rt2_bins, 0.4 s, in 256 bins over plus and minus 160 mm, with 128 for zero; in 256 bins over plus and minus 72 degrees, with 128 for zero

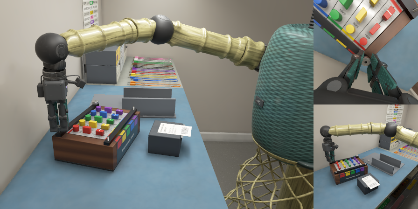R 916 142 133, 1 0 -100, -12 99 0, 20. Base. Camera 708 902 511, -11 -92 -38, -99 10 4

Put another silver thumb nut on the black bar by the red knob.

0 127 128 126 128 128 139 255 128 128 128
